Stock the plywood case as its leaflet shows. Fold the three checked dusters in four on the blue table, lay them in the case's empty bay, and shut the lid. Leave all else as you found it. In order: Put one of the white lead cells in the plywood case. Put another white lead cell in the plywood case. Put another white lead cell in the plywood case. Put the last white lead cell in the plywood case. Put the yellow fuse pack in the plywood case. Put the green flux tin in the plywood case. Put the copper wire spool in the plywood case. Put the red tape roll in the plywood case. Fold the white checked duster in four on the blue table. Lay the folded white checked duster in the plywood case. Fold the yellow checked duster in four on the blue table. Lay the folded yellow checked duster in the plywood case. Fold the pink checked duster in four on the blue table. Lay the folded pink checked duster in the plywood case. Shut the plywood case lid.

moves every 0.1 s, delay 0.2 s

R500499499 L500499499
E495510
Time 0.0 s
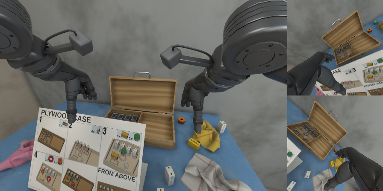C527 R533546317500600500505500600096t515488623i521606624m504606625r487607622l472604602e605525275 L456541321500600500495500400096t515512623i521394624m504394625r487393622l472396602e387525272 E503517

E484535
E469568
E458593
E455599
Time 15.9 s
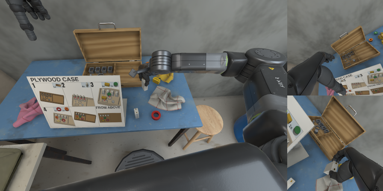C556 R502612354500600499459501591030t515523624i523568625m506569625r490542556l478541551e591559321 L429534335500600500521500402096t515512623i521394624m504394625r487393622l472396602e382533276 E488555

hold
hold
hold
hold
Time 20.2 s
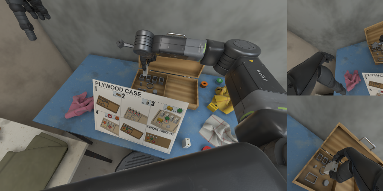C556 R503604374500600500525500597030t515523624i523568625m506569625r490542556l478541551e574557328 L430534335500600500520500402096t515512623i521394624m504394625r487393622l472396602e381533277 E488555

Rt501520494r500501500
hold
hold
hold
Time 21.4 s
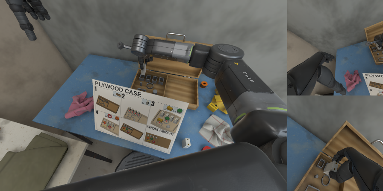C556 R500616389500600500527500596030t515524624i523568625m506569625r490543556l478541551e566561329 L429534335500600500521499402096t515512623i521394624m504394625r487393622l472396602e382533276 E488555

R498522514
R499521508
R500519504
R500512501
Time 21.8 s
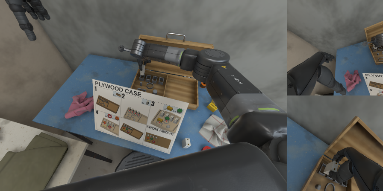C556 R499626397499600500529500596030t515524624i523568625m506569625r490543556l478541551e559565329 L429534335500600500520500402096t515512623i521394624m504394625r487393622l472396602e382533276 E488555

hold
hold
hold
hold
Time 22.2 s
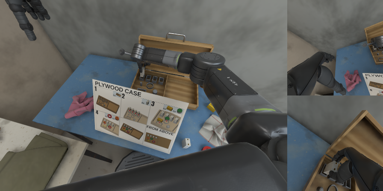C556 R498631398499600501529500596030t515524624i523568625m506569625r490543556l478541551e556568328 L429534335500600500520500402096t515512623i521394624m504394625r487393622l472396602e382533276 E488555

R500501499
R500503499
R500505499
R500504500
R501504499
R501504499
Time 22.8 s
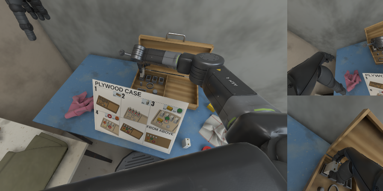C556 R498632398499600501529500596030t515524624i523568625m506569625r490543556l478541551e556568328 L429534335500600500521500402096t515512623i521394624m504394625r487393622l472396602e382533276 E488555

R501505499
R501504499
R501502499
hold
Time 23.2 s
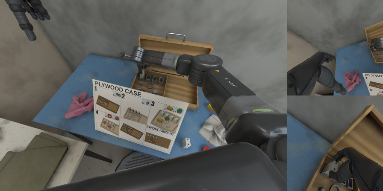C556 R498635398499600501529500596030t515524624i523568625m506569625r490543556l478541551e555570328 L429534335500600500520500402096t515512623i521394624m504394625r487393622l472396602e382533276 E488555

hold
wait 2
R501501500
R501504500
R501506499
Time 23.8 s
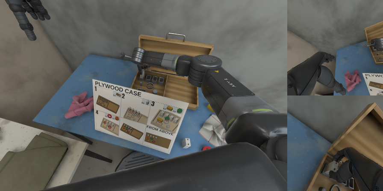C556 R498636398499600501529500596030t515524624i523568625m506569625r490543556l478541551e555570328 L429534335500600500520500402096t515512623i521394624m504394625r487393622l472396602e382533276 E488555

R501506499
R501506499
R500505500
hold
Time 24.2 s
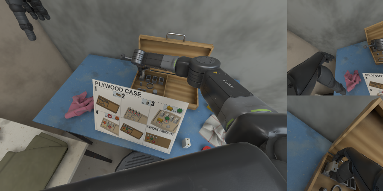C556 R498638398499600501529500596030t515524624i523568625m506569625r490543556l478541551e554571327 L429534335500600500520500402096t515512623i521394624m504394625r487393622l472396602e382533276 E488555

R500500499
hold
hold
Rt502515497i499492498m500493498
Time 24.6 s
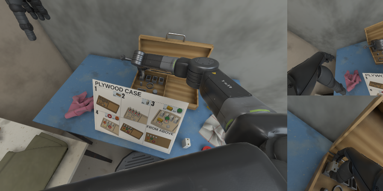C556 R498640398499600501529500596030t515523624i523568625m506569625r490543556l478541551e554572327 L429534335500600500520500402096t515512623i521394624m504394625r487393622l472396602e382533276 E488555

Rt501505499i500497499m500498499
Rt500499500i500501500m500501500
Rt500499500i500501500m500501500
Rt500499500i500502500m500502500
Rt500498500i500502500m500502500
Rt500495500i500507500m500505500r500499501l500499501
Rt500494500i500508500m500507500r500500503l501498503
Rr500499504l501498505
Rr500498507
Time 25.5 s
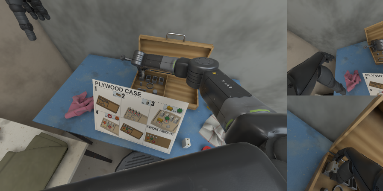C556 R498640398499600501529500596038t515519624i524573625m506573625r490543556l478541551e554572327 L429534335500600500520500402096t515512623i521394624m504394625r487393622l472396602e382533276 E488555

hold
Rr500499505l500500502
Rr500500502
Rl500500502
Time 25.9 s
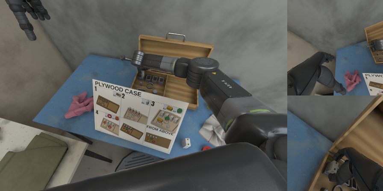C556 R498640398499600501529500596048t515515624i524578625m506578625r490540563l479539556e554572327 L429534335500600500520500402096t515512623i521394624m504394625r487393622l472396602e382533276 E488555

Rr500500501
Rl500500502
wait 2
R501491499
R502482498
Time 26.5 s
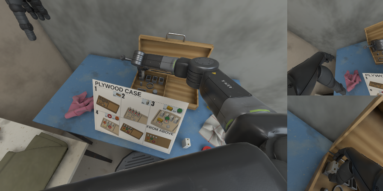C556 R498640398499600501529500596049t515515624i524579625m506578625r490540566l478539560e554572327 L429534335500600500520500402096t515512623i521394624m504394625r487393622l472396602e382533276 E488555

R503475497
R506473494
R508469490
R511465486
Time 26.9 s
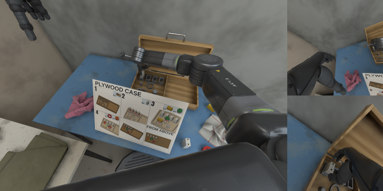C556 R499633397499600501529499596049t515515624i524579625m506578625r490540566l478539560e556569328 L429534335500600500520500402096t515512623i521394624m504394625r487393622l472396602e382533276 E488555

R513462482
R514460480e525485500
R514459479e523486499
R514462481
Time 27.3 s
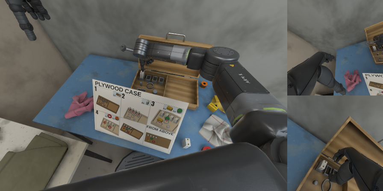C556 R503620392499600501529499596049t515515624i524579625m506578625r490540566l478539560e564563329 L429534335500600500520500402096t515512623i521394624m504394625r487393622l472396602e382533276 E488555

R510473488
R505489494
hold
hold
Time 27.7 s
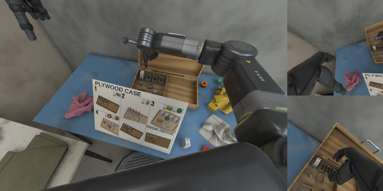C556 R507607386499600501529499596049t515515624i524579625m506578625r490540566l478539560e573558328 L429534335500600500520500402096t515512623i521394624m504394625r487393622l472396602e382533276 E488555

hold
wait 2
E493497
E473488
E443475
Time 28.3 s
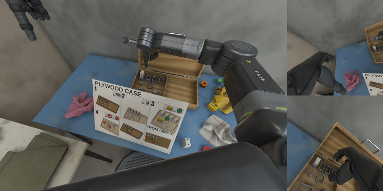C556 R507607386499600501529500596049t515515624i524579625m506578625r490540566l478539560e573558328 L429534335500600500520500402096t515512623i521394624m504394625r487393622l472396602e382533276 E488555

E409460
E379446
E356436
E344430
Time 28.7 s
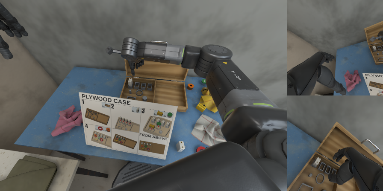C551 R480609383499600500511500599049t515515624i524579625m506578625r490540566l478539560e555559338 L412536320500600500538500407096t515512623i521394624m504394625r487393622l472396602e376535253 E478550

E343430
E353434
E373444
E404457
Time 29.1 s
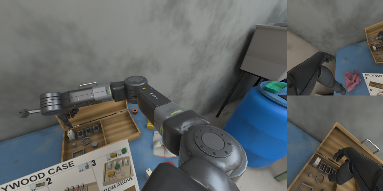C535 R397614340499600500452500588049t515515624i524579625m506578625r490540566l478539560e484564347 L378541249501600500584500446096t515512623i521394624m504394625r487393622l472396602e387540174 E443535

E441474
hold
hold
hold
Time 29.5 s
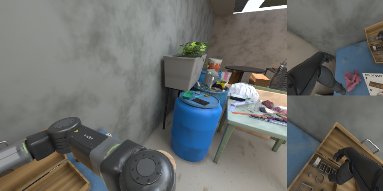C523 R358619280499600499418500557049t515515624i524579625m506578625r490540566l478539560e433569325 L382546191500600500599500489096t515512623i521394624m504394625r487393622l472396602e423545128 E416523

hold
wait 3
E507500
E522501
E544503
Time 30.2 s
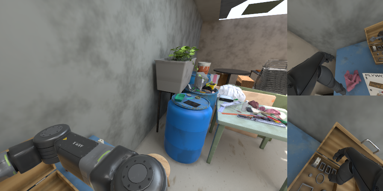C522 R356619275499600499416500554049t515515624i524579625m506578625r490540566l478539560e429569323 L383546186500600500600500493096t515512623i521394624m504394625r487393622l472396602e427545125 E414522

E568505
E591507
E613509
E634510
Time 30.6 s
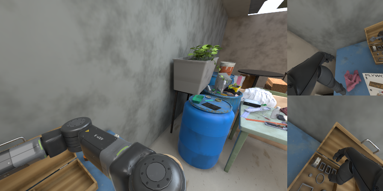C523 R367619300499600499427500568049t515515624i524579625m506578625r490540566l478539560e448569334 L378546208500600500597500475096t515512623i521394624m504394625r487393622l472396602e410545140 E425523

E652512
E667513
E678514
E687514
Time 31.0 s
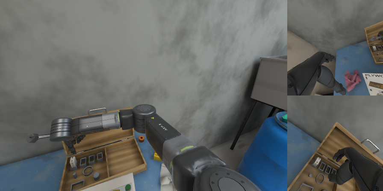C526 R426618360499600500473500596049t515515624i524579625m506578625r490540566l478539560e512568346 L386545276501600500569500428096t515512623i521394624m504394625r487393622l472396602e377544201 E456525

E692514
E694514
E692514
E687514
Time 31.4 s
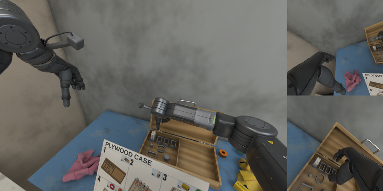C529 R539616375499600501548500588049t515515624i524579625m506578625r490540566l478539560e591566304 L452543342500600500499500400096t515512623i521394624m504394625r487393622l472396602e394542294 E501529

E678514
E665513
E649511
E630510
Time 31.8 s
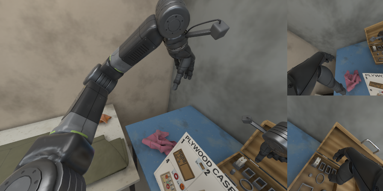C533 R631615306500600501596500529049t515515624i524579625m506578625r490540566l478539560e619565219 L546542343500600499430500429096t515512623i521394624m504394625r487393622l472396602e471541350 E545532

E610508
E587507
E563505
E538503
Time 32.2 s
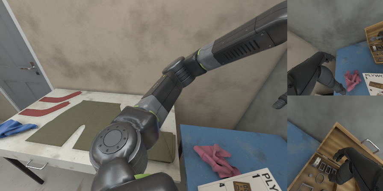C534 R652614228501600501597500475049t515515624i524579625m506578625r490540566l478539560e598565160 L599541304500600500403500475096t515512623i521394624m504394625r487393622l472396602e538540349 E576534

hold
hold
hold
hold
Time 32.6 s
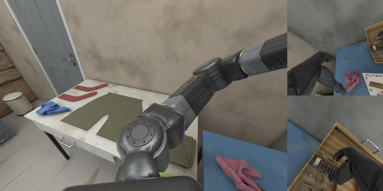C535 R650614202501600501591500459049t515515624i524579625m506578625r490540566l478539560e584564144 L610541286500600500400500492096t515512623i521394624m504394625r487393622l472396602e558540341 E586535

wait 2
E499500
E490501
E470504
E443508
E414513
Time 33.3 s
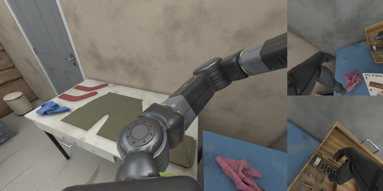C535 R650614204501600501592500460049t515515624i524579625m506578625r490540566l478539560e585564145 L609541287500600500400500491096t515512623i521394624m504394625r487393622l472396602e556540341 E585535

E386517
E362520
E343523
E329525
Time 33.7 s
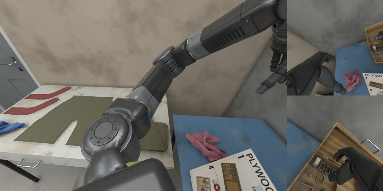C539 R650613258500600501600500494049t515515624i524579625m506578625r490540566l478539560e609563180 L583540322500600500410500457096t515512623i521394624m504394625r487393622l472396602e514539354 E565538

E322526
E321526
E326526
E337524
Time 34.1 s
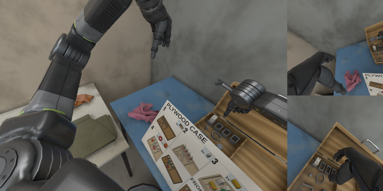C545 R596611349500600501580500560049t515515624i524579625m506578625r490540566l478539560e615561263 L503538355500600499458500409096t515512623i521394624m504394625r487393622l472396602e430537335 E525544

E355522
E378518
E405514
E436509
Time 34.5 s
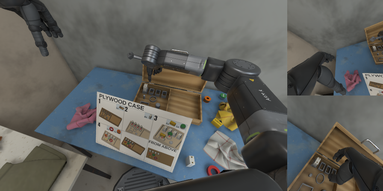C550 R502609384499600501526500597049t515515624i524579625m506578625r490540566l478539560e570559329 L426536331500600500524500403096t515512623i521394624m504394625r487393622l472396602e380535271 E486550

hold
hold
hold
hold
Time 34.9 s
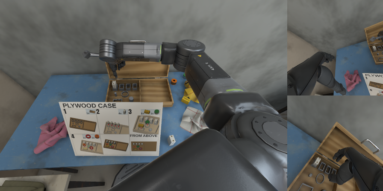C553 R461608380499600500498500600049t515515624i524579625m506578625r490540566l478539560e541558345 L402535308500600500549500413096t515512623i521394624m504394625r487393622l472396602e374534238 E471552

hold
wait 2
R520500499t500496500i500504500m500504500
R539501498500499500500
R552502499
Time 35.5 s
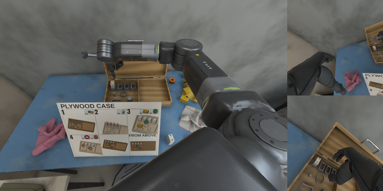C553 R460608379499600500497500600049t515515624i524579625m506578625r490540566l478539560e540558345 L401535307500600500550500413096t515512623i521394624m504394625r487393622l472396602e374534237 E470552

R552502498500498500500
R552503499
R550503498500498499500
R550503498
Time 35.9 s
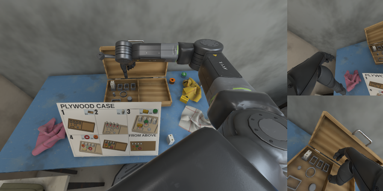C553 R479609379499600501495499600056t515511624i524582625m506582625r490540566l478539560e557558345 L401535307500600500550500413096t515512623i521394624m504394625r487393622l472396602e374534236 E470552

R550502498499498499500
R551502499499498500500
R550502498
R550503498500499500500
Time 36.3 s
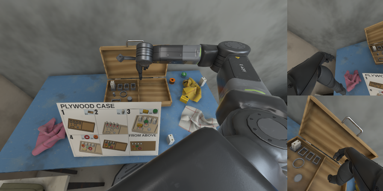C553 R499611379500600500493499600056t515511624i524582625m506582625r490540566l478539560e577557340 L401535307500600500550500413096t515512623i521394624m504394625r487393622l472396602e374534237 E470552

R550503498500498499500
R549502499
R549502499500498500500
R550503501500498499500
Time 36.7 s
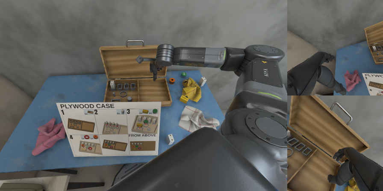C553 R518612378500600501491499600056t515511624i524582625m506582625r490540566l478539560e594556330 L401535308500600500550500413096t515512623i521394624m504394625r487393622l472396602e374534237 E470552

R549504503
R548505507500498497500
R546506509501498495500
R546506512501497494500
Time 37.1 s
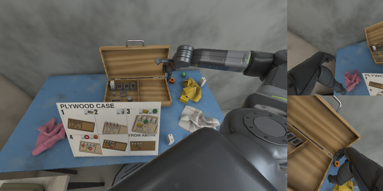C553 R538614379501600500488500599056t515511624i524582625m506582625r490540566l478539560e608552318 L401535308500600500550500413096t515512623i521394624m504394625r487393622l472396602e374534237 E470552

R545507513501497494500
R546507514501497494500
R545507514501498495500
R546508514501498495500
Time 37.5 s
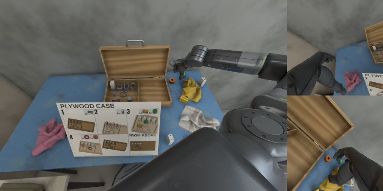C553 R556617385508600502484500599056t515511624i524582625m506582625r490540566l478539560e614550310 L401535308500600500550500413096t515512623i521394624m504394625r487393622l472396602e374534237 E470552

R546507514502498494500
R545507513502497494500
R545507513502497494500
R545507514501497495500
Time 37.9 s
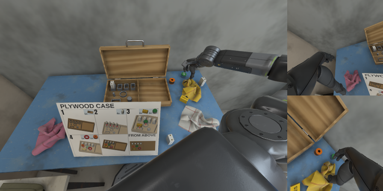C553 R575621390516599504481499598056t515511624i524582625m506582625r490540566l478539560e617548305 L401535308500600500550500413096t515512623i521394624m504394625r487393622l472396602e374534237 E470552

R545507514501498494500
R544507514501498494500
R542508513502497494500
R538510511502497495500
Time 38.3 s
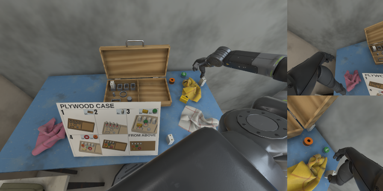C553 R594624396523597506477500597056t515511624i524582625m506582625r490540566l478539560e618547304 L401535308500600500550500413096t515512623i521394624m504394625r487393622l472396602e374534237 E470552

R532512509501498495500
R522516506501499497500
R513518504
R505512501
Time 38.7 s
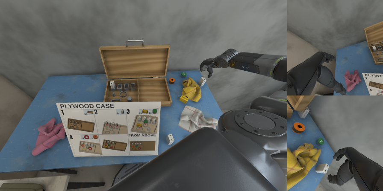C553 R608629401530595508474500597056t515511624i524582625m506582625r490540566l478539560e617548305 L401535308500600500550500413096t515512623i521394624m504394625r487393622l472396602e373534237 E470552

hold
hold
hold
hold
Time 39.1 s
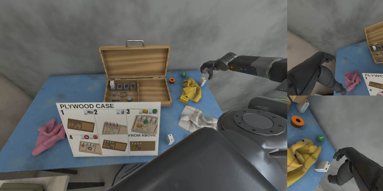C553 R611633401530595508474500596056t515511624i524582625m506582625r490540566l478539560e616550307 L401535307500600500550500413096t515512623i521394624m504394625r487393622l472396602e373534236 E470552

hold
hold
hold
R498498500
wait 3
R498505499t500502500i500498500m500498500
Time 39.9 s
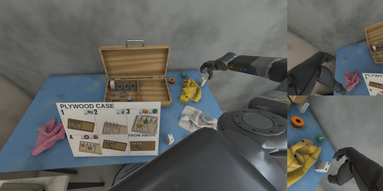C553 R611633402530595508474500597056t515511624i524582625m506582625r490540566l478539560e616550307 L401535307500600500550500413096t515512623i521394624m504394625r487393622l472396602e373534237 E470552

R497511499500501500500t501506500r500500499l501500499
R497514499t500502500r499500500l501500500
R498513499500501500500
R498513499500501500500
R499512499t500499500
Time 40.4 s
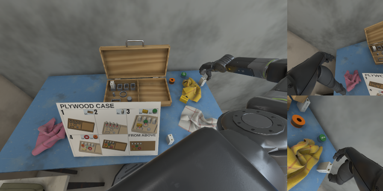C553 R610637402530595508475500597051t515515624i524581625m506580625r490540566l479539559e615551308 L401535307500600500550500413096t515512623i521394624m504394625r487393622l472396602e373534237 E470552

R499512499
R499511499r501500500
R499507499
hold
